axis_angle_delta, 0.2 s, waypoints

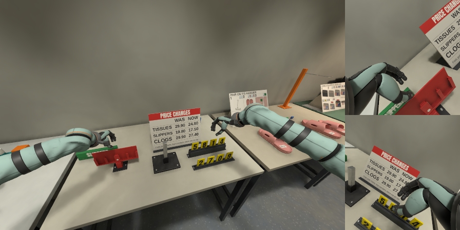R 570 -218 253, -2 35 -94, 97 25 7, 22, tips 13 22 104, 20 57 105, 5 56 105. L 551 316 189, 22 -14 -96, -97 -16 -20, 28, tips 13 -19 104, 20 -60 105, 5 -59 105. Base. Camera 112 0 628, 86 0 -52, 0 -100 0

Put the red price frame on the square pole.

right position: 0.0 0.0 0.0; gripper: 2.2; thumb: 0.0 0.0 0.0; index: 0.0 0.0 0.0; middle: 0.0 0.0 0.0
left position: 0.0 0.1 -2.9; rotation: -0.87 0.14 0.47 7.5; gripper: 2.8; thumb: 0.0 0.0 0.0; index: 0.0 0.0 0.0; middle: 0.0 0.0 0.0
base: 0.0 0.0 0.0
